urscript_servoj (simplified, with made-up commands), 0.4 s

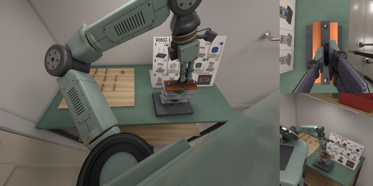R joints -14 106 52 118 55 91 -5, 398 -329 229, -18 -32 -93, -92 39 4, 6. Torso joints 620. Base. Head -27 52. Camera 223 -34 482, 55 -28 -79, -45 -89 0
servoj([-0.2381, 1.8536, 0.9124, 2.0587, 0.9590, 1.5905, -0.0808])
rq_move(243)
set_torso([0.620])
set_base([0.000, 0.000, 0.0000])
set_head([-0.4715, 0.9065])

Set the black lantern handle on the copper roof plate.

servoj([-0.2412, 1.8445, 0.9227, 2.0731, 0.9687, 1.5803, -0.0826])
rq_move(254)
